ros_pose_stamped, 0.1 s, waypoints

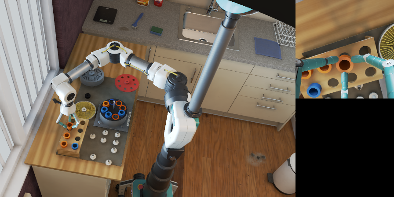R 578 -163 113, 0 0 -100, -85 -53 0, 31, tips 0 -22 198, 19 11 199, -20 11 199. Base. Camera 388 828 1610, -14 -62 -77, -99 5 14
pose: {position: {x: 0.5780, y: -0.1633, z: 0.1132}, orientation: {x: 0.874, y: -0.485, z: 0.002, w: 0.000}}
gripper: {position: 0.0314}
thumb: {thumb_x: 0.0000, thumb_y: -0.0219, thumb_z: 0.1983}
index: {index_x: 0.0187, index_y: 0.0107, index_z: 0.1987}
middle: {middle_x: -0.0199, middle_y: 0.0114, middle_z: 0.1988}
base: {forward: 0.0000, left: 0.0000, turn_left: 0.000}

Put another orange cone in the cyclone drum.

pose: {position: {x: 0.5329, y: -0.1698, z: 0.1762}, orientation: {x: 0.874, y: -0.485, z: 0.001, w: 0.001}}
gripper: {position: 0.0162}
thumb: {thumb_x: 0.0000, thumb_y: -0.0075, thumb_z: 0.1940}
index: {index_x: 0.0005, index_y: 0.0000, index_z: 0.1922}
middle: {middle_x: -0.0014, middle_y: 0.0009, middle_z: 0.1923}
base: {forward: 0.0000, left: 0.0003, turn_left: 0.000}
